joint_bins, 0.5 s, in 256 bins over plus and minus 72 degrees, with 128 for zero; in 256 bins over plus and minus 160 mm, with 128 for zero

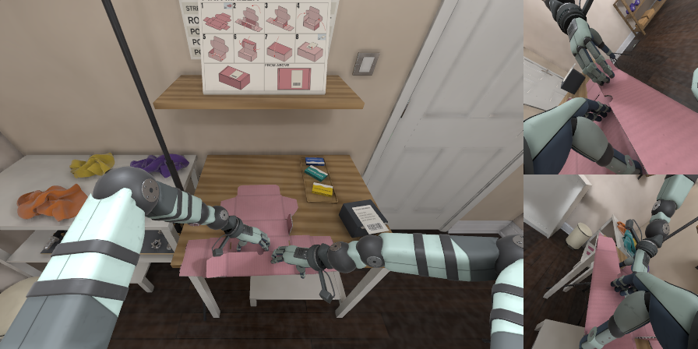R joints 92 51 56 122 15 12 -99, 404 -81 822, 7 13 -99, 43 89 15, 81, tips 12 -10 103, 18 89 104, 3 90 105, -10 90 102. L joints 108 3 12 87 -27 -16 -78, 483 32 793, 2 -3 -100, -5 100 -3, 81, tips 13 10 103, 18 -89 104, 3 -90 105, -11 -90 102. Torso joints 715. Base. Head 0 42. Camera 134 0 1456, 74 0 -67, 0 -100 0

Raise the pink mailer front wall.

128 129 128 128 128 127 128 255 128 128 128 128 128 128 128 128 128 128 128 128 128 128 128 128 128 128 128 228 128 128 128 128 128 128 128 128 128 128 128 128 128 128 128 128 128 128
